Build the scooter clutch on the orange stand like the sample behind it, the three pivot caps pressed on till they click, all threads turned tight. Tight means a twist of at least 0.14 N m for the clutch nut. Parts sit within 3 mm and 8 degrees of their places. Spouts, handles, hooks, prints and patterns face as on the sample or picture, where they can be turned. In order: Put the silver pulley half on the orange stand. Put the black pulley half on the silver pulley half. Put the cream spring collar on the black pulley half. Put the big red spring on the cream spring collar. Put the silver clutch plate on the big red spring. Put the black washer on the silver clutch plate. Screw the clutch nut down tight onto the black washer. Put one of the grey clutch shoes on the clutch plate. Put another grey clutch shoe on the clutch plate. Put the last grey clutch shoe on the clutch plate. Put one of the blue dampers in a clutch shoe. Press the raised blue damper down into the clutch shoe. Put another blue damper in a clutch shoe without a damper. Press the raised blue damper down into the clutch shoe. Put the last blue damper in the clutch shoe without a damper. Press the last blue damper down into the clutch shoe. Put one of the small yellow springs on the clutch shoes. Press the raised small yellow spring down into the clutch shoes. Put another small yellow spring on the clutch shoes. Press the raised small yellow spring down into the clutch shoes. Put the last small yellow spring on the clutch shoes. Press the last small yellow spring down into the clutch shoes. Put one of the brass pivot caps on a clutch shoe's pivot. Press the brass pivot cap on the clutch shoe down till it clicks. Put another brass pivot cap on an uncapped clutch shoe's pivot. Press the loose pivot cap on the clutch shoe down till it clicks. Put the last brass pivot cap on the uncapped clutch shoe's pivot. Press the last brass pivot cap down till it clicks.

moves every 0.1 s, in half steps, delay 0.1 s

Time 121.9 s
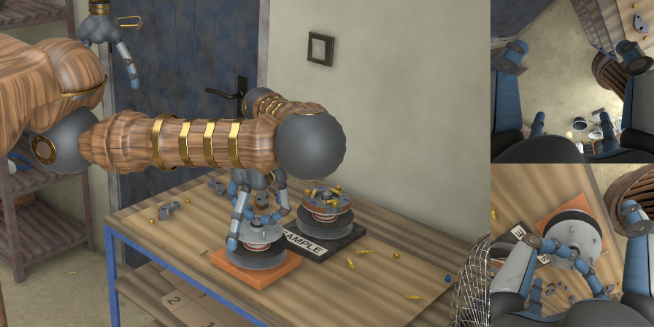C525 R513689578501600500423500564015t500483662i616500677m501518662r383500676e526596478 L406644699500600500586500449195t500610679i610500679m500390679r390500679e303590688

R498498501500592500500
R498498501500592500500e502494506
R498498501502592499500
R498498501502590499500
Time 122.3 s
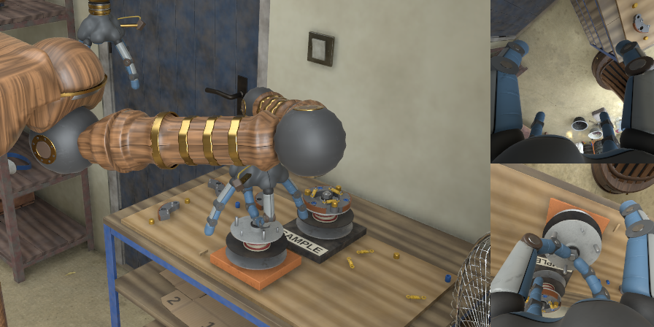C525 R513690578500600500475500597015t500483662i616500677m500517662r384500677e526595478 L406644699500600500586500449195t500610679i610500679m500390679r390500679e303590688

R498498501500590500500m499494496e503498507
R498498501500592500500
R499498503502592499500e502496506
R498496501503592501500
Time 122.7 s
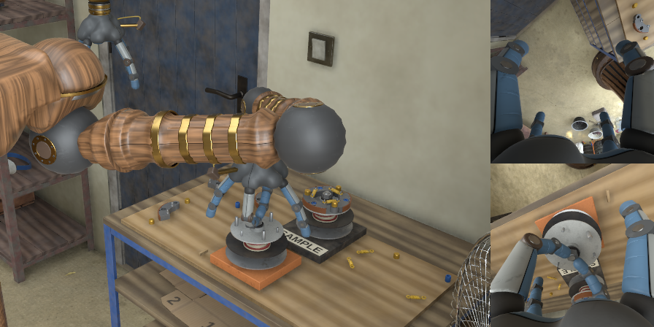C525 R513690578501600500552500586014t500483662i616500677m499517662r384500677e526594478 L406644699500600500586500449195t500610679i610500679m500390679r390500679e303590688

R498498501501590502500e502498506
R498498501500590500500
R498498501500592500500e502492510
R498498501502592499500
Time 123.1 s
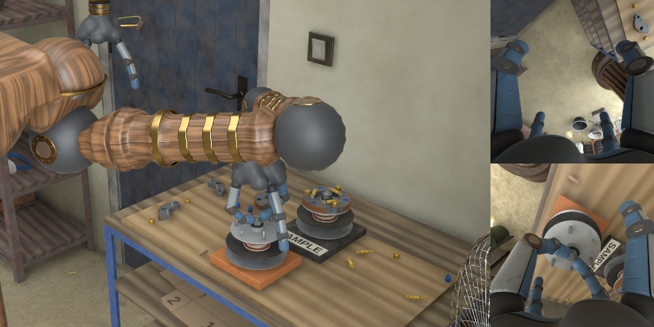C525 R513689579500600500595500532014t500483662i616500677m499516662r384500677e526592479 L406644699500600500586500449195t500610679i610500679m500390679r390500679e303590688

R498498501502592499500t500506496m502495497
R497498499500586500500e502496510
R497498499500578500500
R498498501500558500500t500503498m501497498
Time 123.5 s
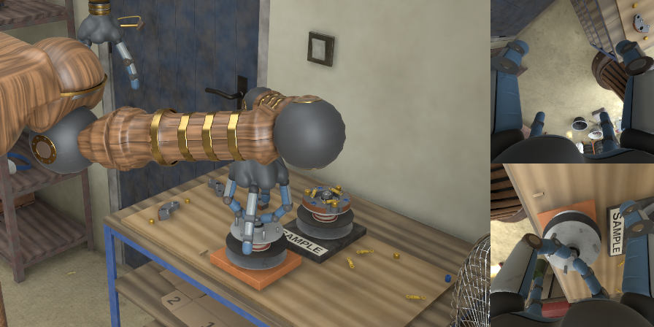C525 R513689579500600500594500465014t500483662i616500677m499517662r384500677e526591479 L406644699500600500586500449195t500610679i610500679m500390679r390500679e303590688

R498498501500528500500t500500499m500499500
Rt500499500m500501500
R497498499t500497500
Rm500503500
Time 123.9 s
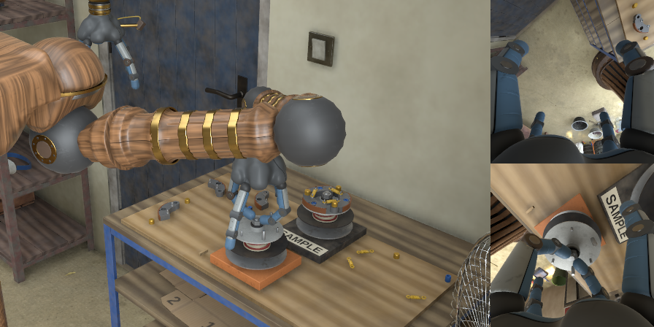C525 R513689579500600500585500447015t500483662i616500677m499517662r384500677e526591479 L406644699500600500586500449195t500610679i610500679m500390679r390500679e303590688

Rt500497500m500503500
Rt500498500i504500498r496500498
Rt500498500i516500491m501502500r484500491
Ri517500491m501501501r480500488
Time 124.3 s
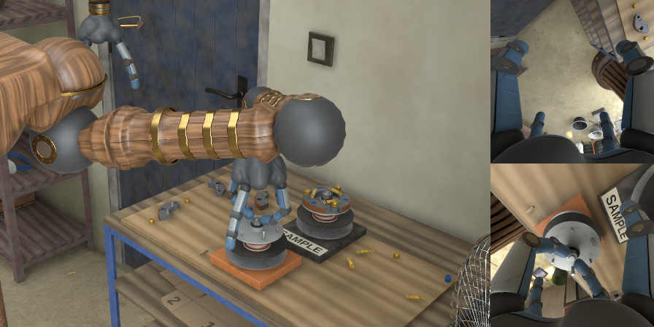C525 R513689579500600500585500447021t500480662i616500677m499520662r384500677e526591479 L406644699500600500586500449195t500610679i610500679m500390679r390500679e303590688

Rt500499501i517500490m501501501
Ri515500489r486500490
Ri513500490r490500492
Rr491500493
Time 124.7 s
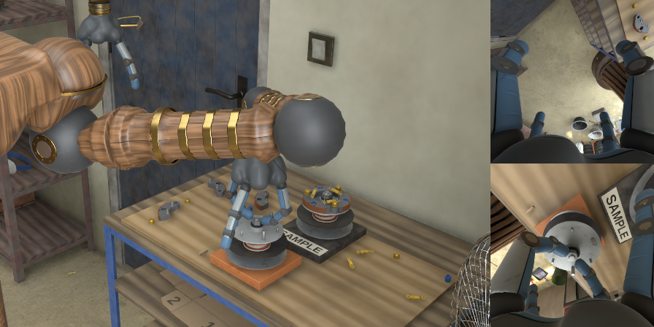C525 R513689579500600500585500448023t500478663i638500664m500521663r362500663e526591479 L406644699500600500586500449195t500610679i610500679m500390679r390500679e303590688

R497498499500486500500i505500496
R497496499500456500500e502498506
R497496499500430500500r499500499
R497498499500414500500e503508507
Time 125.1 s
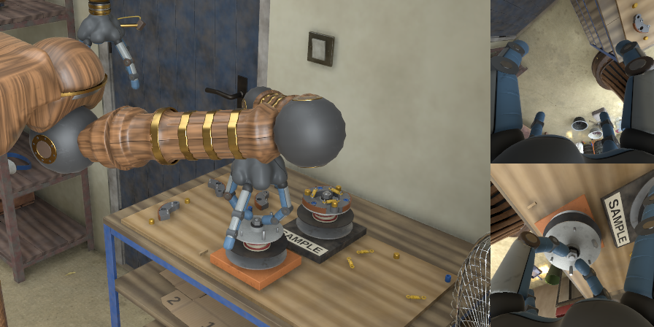C525 R513689579500600500595500468023t500478663i646500658m500521663r355500658e526591479 L406644699500600500586500449195t500610679i610500679m500390679r390500679e303590689

R497498499500408500500
R497498499499408498500e503502507
R497498499499408498500
R498498501500408500500
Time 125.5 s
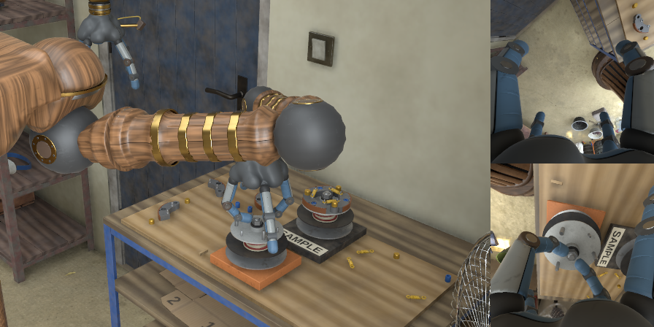C525 R513689579501600500593499537023t500478663i646500658m500521663r355500658e526593478 L406644699500600500586500449195t500610679i610500679m500390679r390500679e303590688

R497498499500408500500e503508501
R497498499500408500500
R497498499500408500500e502502506
R498498501500408500500
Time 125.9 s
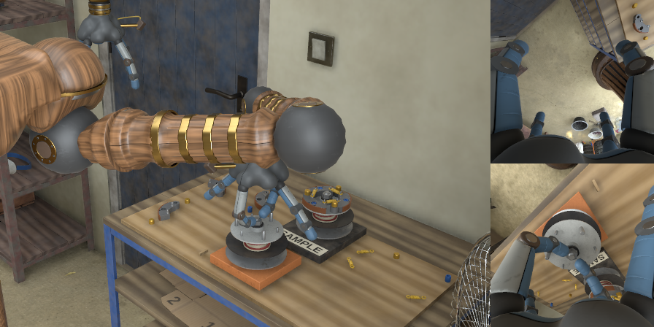C525 R513689579500600500546500589023t500478663i646500658m500521663r355500658e526594478 L406644699500600500586500449195t500610679i610500679m500390679r390500679e303590688

R497498499499408498500
R496498500499408498500e504502509
R496498500500408500500
R497498499500408500500
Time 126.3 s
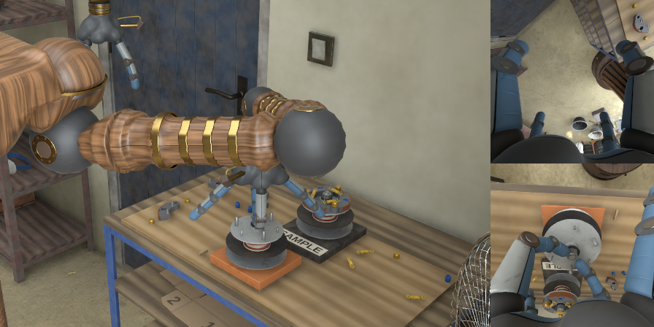C525 R513689579500600500485500599023t500478663i646500658m500521663r354500658e526595478 L406644699500600500586500449195t500610679i610500679m500390679r390500679e303590688

R497498499499410498500e503504507
R497498499499418498500
R497500499499430498500t500503500m500497500
R497500499500460500500t500505500m500495500
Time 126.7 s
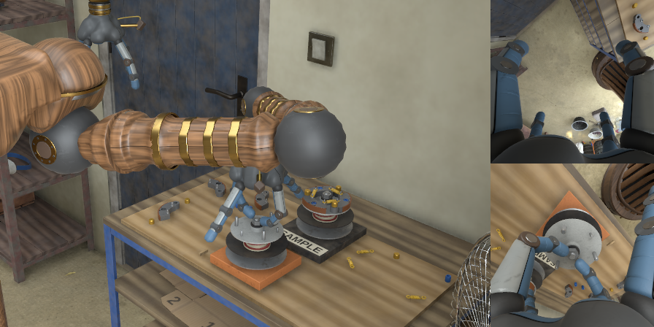C525 R513689579500600500421500562023t500478663i646500658m500521663r354500658e526596477 L406644699500600500586500449195t500610679i610500679m500390679r390500679e303591688

R497498499500488500500t500505500
Rt500505500m500495500
Rt500501499m500499499
Rt500503497i499500501m500496496r502500502
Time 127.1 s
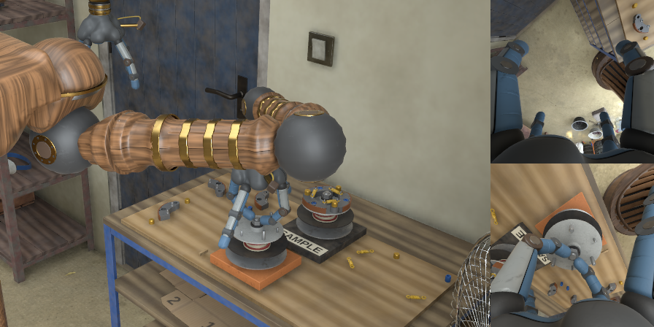C525 R513689579500600500415500552015t500483664i646500658m500517664r354500658e526597477 L406644699500600500586500449195t500610679i610500679m500390679r390500679e303590688

R497500499500506500500i496500504m500495495r505500505
R497500499500530500500t500504497i494500505m500495497r507500506e502492510
R497498499500560500500i493500505r508500506
R497498499500580500500i494500504r506500505
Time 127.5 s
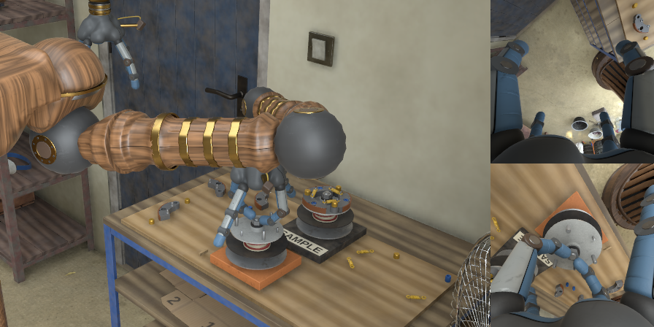C525 R513689579500600500424500566014t500483663i641500662m500517662r360500662e526596478 L406644699500600500586500449195t500610679i610500679m500390679r390500679e303590688

R497500499500588500500i493500505r507500505e503500507
R497500499500592500500i493500505r506500504
R496500502500594500500i493500505r502500501e504498509
R496498502502594499500r502500501
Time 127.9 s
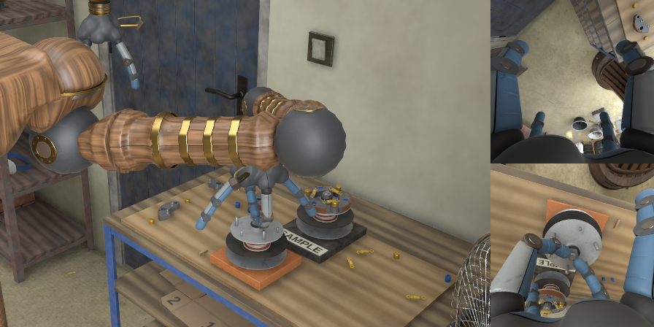C525 R513689579500600500492500600014t500483663i632500668m500516662r368500668e526595478 L406644699500600500586500449195t500610679i610500679m500390679r390500679e303590688

R496498502502594499500r503500502e502498506
R496500500500592500500
R496500502500592500500t500505497i497500501m501495497r504500502e504498509
R496500502503594501500i495500503r505500503
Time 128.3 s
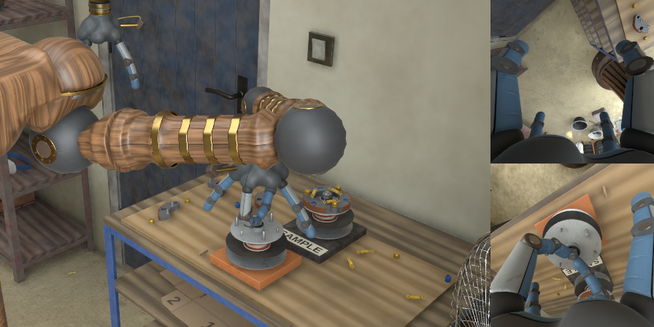C525 R513689578501600500560500580014t500482663i629500670m500516662r371500670e526594478 L406644699500600500586500449195t500610679i610500679m500390679r390500679e303590689

R496500502503594501500t500506496i493500504m500494496r506500503e501496506
R496500502500594500500i493500504m499493495r508500504
R497500503500588500500i492500504r508500504
R499500503502576499500e502496504
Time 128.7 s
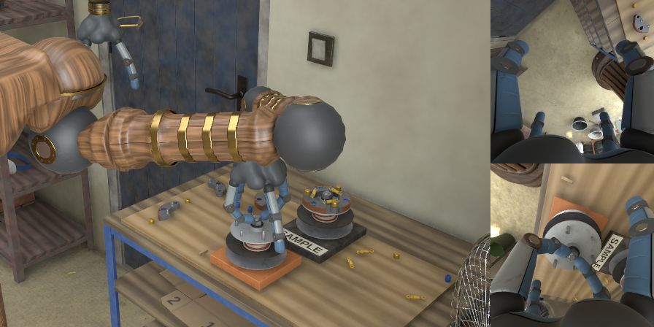C525 R513689579500600500598500522016t500482663i621500675m502518663r379500674e526593479 L405644699500600500586500449195t500610679i610500679m500390679r390500679e303590688

R499500498502554499500t500503498i499500500m498495497r501500501
R498498496500524500500t500499500i504500498m500501500r496500498
R498498496t500498500m500502501
Rt500497500m500503501
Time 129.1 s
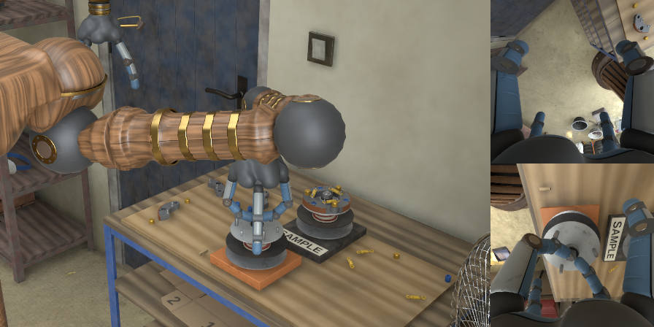C525 R513689579500600500600500497016t500482663i622500674m502518663r378500674e526592479 L406644699500600500586500449195t500610679i610500679m500390679r390500679e303590688

Rt500497500m500504501
Rt500497500i505500497m500504500r495500497
Ri513500492m499502500r487500492
Ri518500489m498501500r483500489
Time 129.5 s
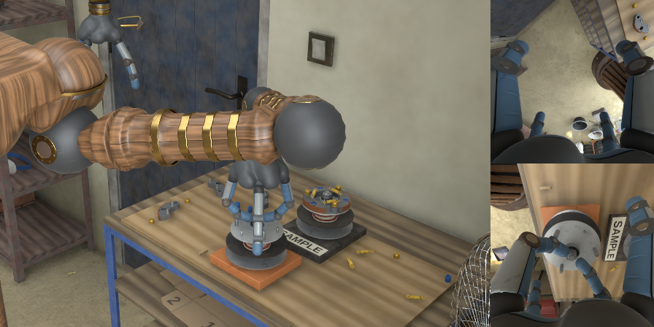C525 R513689579500600500600500498024t500479663i627500671m502522663r373500671e526592478 L406644699500600500586500449195t500610679i610500679m500390679r390500679e303590688

Ri516500489r484500489
Ri511500492r489500492
Ri506500495r494500495
Ri504500497r497500497
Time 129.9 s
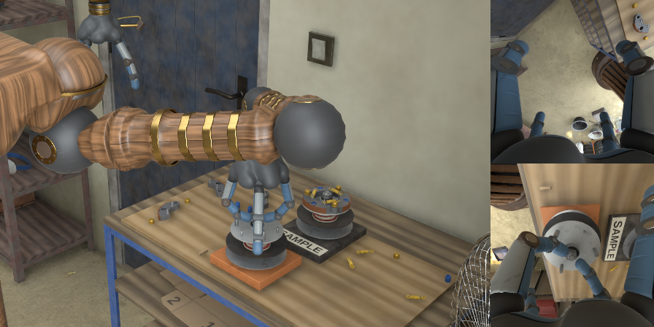C525 R513689579500600500600500498024t500478663i644500660m500522663r355500659e526592478 L406644699500600500586500449195t500610679i610500679m500390679r390500679e303590688

Ri502500498r499500499
R497498499500486500500r496500496
R497496499500458500500r497500497
R497496499500432500500i503500497r496500496e502504506
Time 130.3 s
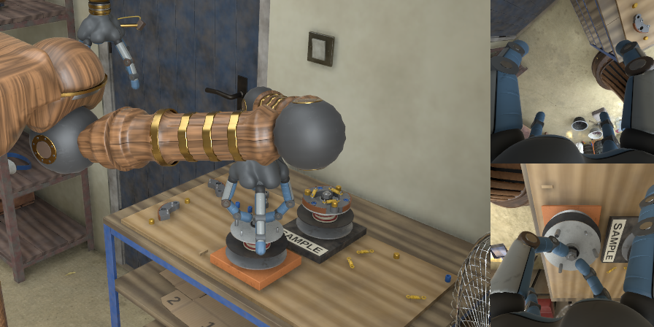C525 R513689579500600500599500513024t500478663i643500660m500522663r357500661e526593478 L406644699500600500586500449195t500610679i610500679m500390679r390500679e303590688

R497498499499414498500r497500497
R497500499499412498500i504500496r497500497
R496502500500422500500e504508505
R497502499500442500500t500505500i503500497m500495500r496500496
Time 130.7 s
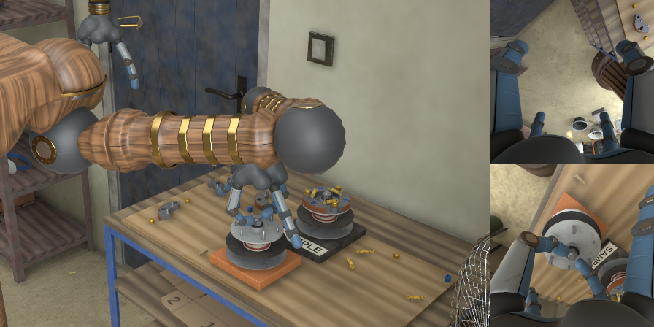C525 R513690579500600500572499569024t500478663i643500660m500522663r359500662e526594478 L406644699500600500586500449195t500610679i610500679m500390679r390500679e303590688

R498500501500472500500
Rt500505500m500494500
Rt500500499m500494499
Rt500501499m500499499
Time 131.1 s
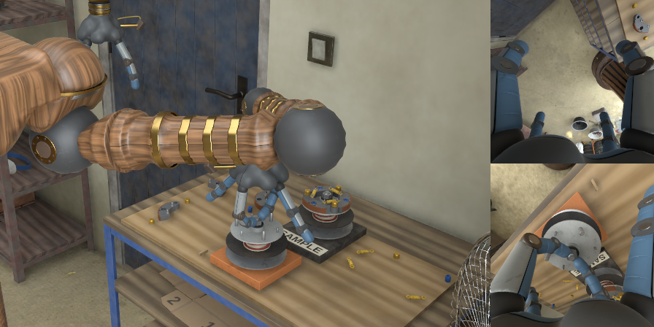C525 R513690579500600500563500578016t500482664i642500661m500517664r359500662e526594478 L406644699500600500586500449195t500610679i610500679m500390679r390500679e303590688

Rt500507495i502500498m500491493r496500497
Rt500515489i499500501m500481484r499500500
Rt500521484i495500504m500473476r504500503
R497498499500506500500t500519485i493500506m500475478r509500507
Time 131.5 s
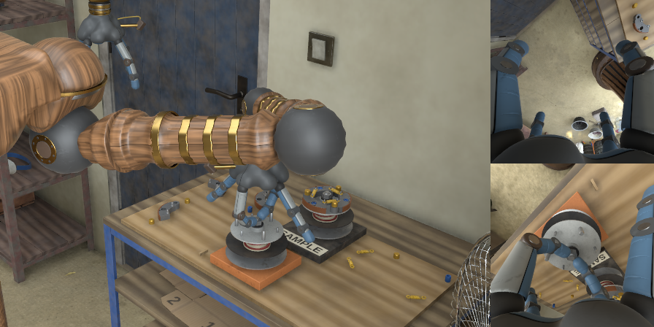C525 R513690579500600500563500578014t500482663i640500663m500515662r359500662e526595478 L406644699500600500586500449195t500610679i610500679m500390679r390500679e303590688

R497498499500520500500t500520484i492500506m500474477r509500506
R498500501500532500500i493500505m500473476r505500503
R498500501500536500500i495500504r502500501e503496512
R498500501500538500500
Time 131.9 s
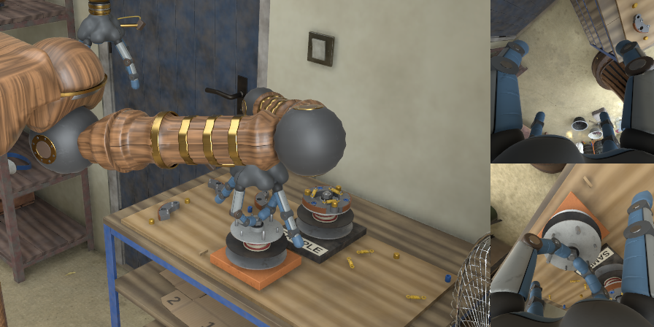C525 R513690579500600500577500564014t500483663i629500671m501516662r374500673e526594478 L406644699500600500586500449195t500610679i610500679m500390679r390500679e303590688

R498500501500538500500
R496500502502532499500
R496500502502518499500t500520483i499500500m497473476r495500497
hold
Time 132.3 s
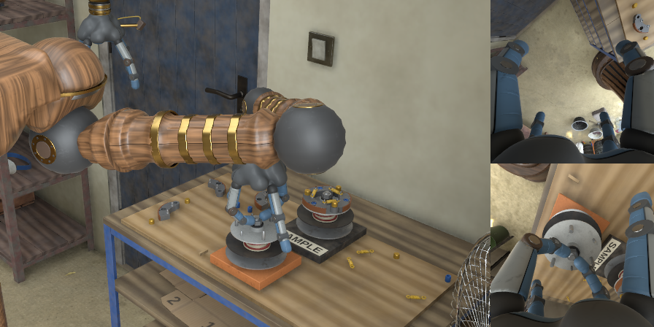C525 R513690578500600500589500546014t500482664i629500671m503516663r375500674e526594478 L406644699500600500586500449195t500610679i610500679m500390679r390500679e303590689

Ri497500502
Ri494500503
R496500502500506500500
R496500502500518500500i497500501
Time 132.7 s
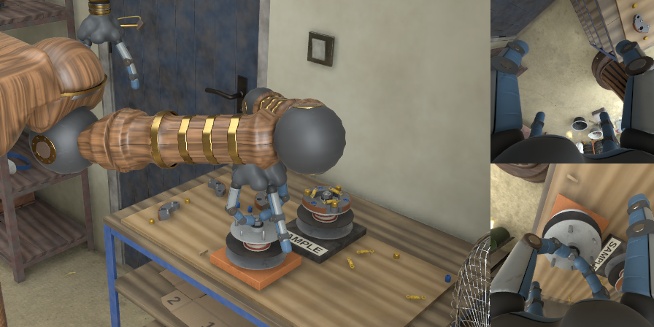C525 R513690578500600500589500545014t500482664i623500674m503516663r371500671e526594478 L406644699500600500586500449195t500610679i610500679m500390679r390500679e303590688

R496500502500526500500i496500502
R497500503500530500500i495500502
R497500503500526500500e504496509
Ri496500502m494472475
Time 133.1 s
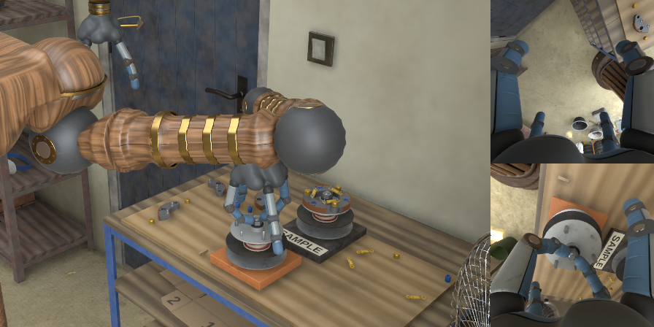C525 R513689578500600500596500528015t500482664i618500676m504517663r371500671e526593478 L406644699500600500586500449195t500610679i610500679m500390679r390500679e303590688

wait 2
Rt500518485i499500500m494475479
Rt500508494m497489492
Rt500499500i501500500m500500501
Rm500501500
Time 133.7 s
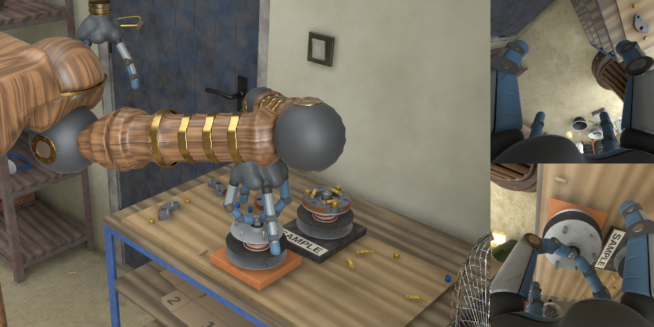C525 R513689578500600500596500527015t500482664i616500677m504516663r371500671e526593478 L406644699500600500586500449195t500610679i610500679m500390679r390500679e303590689

R496502502t500498500i501500500m500502500
Rt500497500m500503500
Rt500495500i501500499m500506500r499500499
Rt500495499i514500492m498505500r492500494
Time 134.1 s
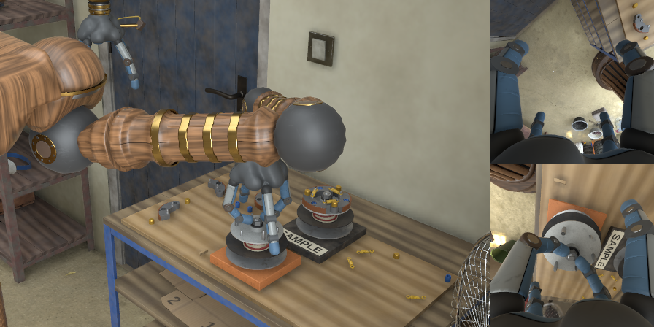C525 R513690579500600500596500526020t500479664i617500677m504518663r371500671e526593479 L405644699500600500586500449195t500610679i610500679m500390679r390500679e303590689

Rt500498499i521500487m497504500r493500495
Rt500501499i520500487r485500489
Ri515500489m498500500
Ri510500492
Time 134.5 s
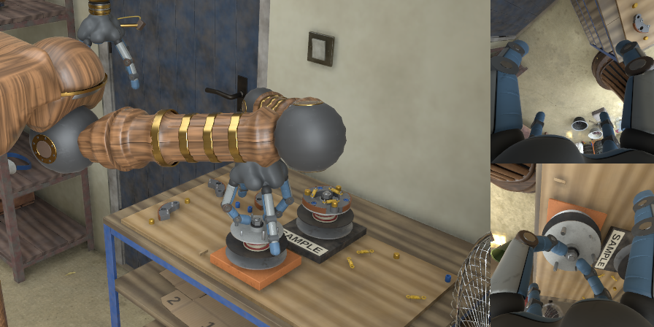C525 R513690579500600500597500526027t500476663i637500665m501523663r363500665e526593478 L406644699500600500586500449195t500610679i610500679m500390679r390500679e303590689

Rr495500496
Ri504500497r495500496
Rr496500496
hold
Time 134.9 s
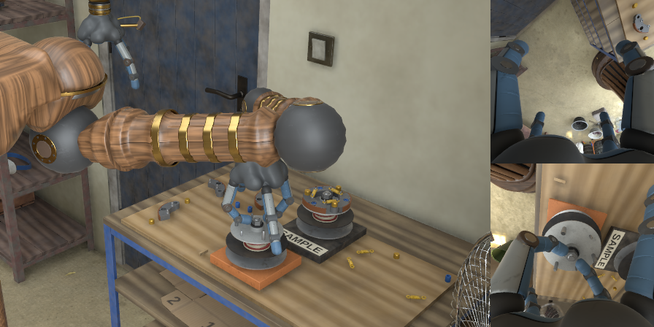C525 R513690579500600500597500526026t500477663i645500658m501523663r357500660e526593478 L406644699500600500586500449195t500610679i610500679m500390679r390500679e303590689

R497484499r497500497
R497468499r497500497
R497460499r497500497
R496460500r497500497
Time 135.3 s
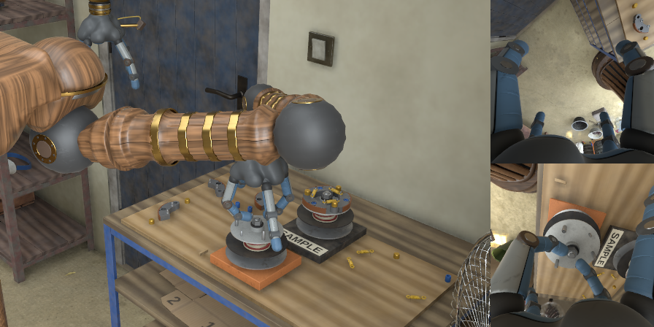C525 R513686579500600500597500526026t500477663i646500658m501522663r358500661e525590477 L406644699500600500586500449195t500610679i610500679m500390679r390500679e303590688

R498472501r497500497
R497488499500502500500r497500497
hold
Rr497500497
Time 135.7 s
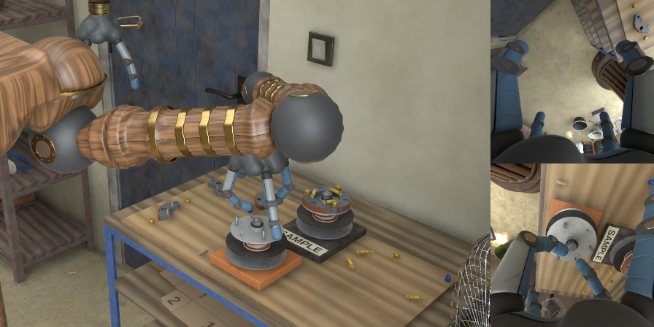C525 R513681579500600500597500525026t500477663i646500658m501522663r360500663e525589477 L406644699500600500586500449195t500610679i610500679m500390679r390500679e303590688

Rr495500496
Rt500493506i497500503m499508505r498500498
Rt500470516i486500510m499531516r508500505
Rt500441519i474500517m500558519r522500513
Rt500431511i469500517m500574511r525500513
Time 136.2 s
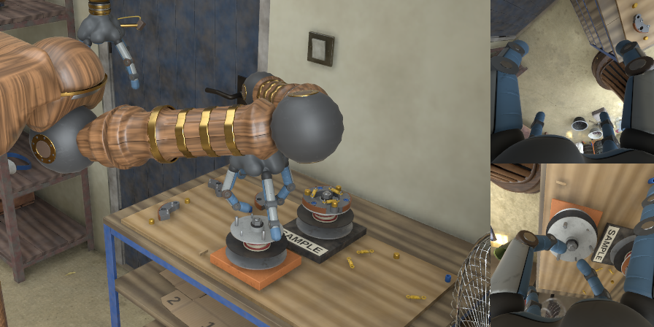C525 R513681579500600500597500525044t500468670i642500661m500531670r363500665e525589477 L406644699500600500586500449195t500610679i610500679m500390679r390500679e303590688

Rt500445500i477500510m500555501r520500508
Rt500468495m500535495
Rr504500501
hold
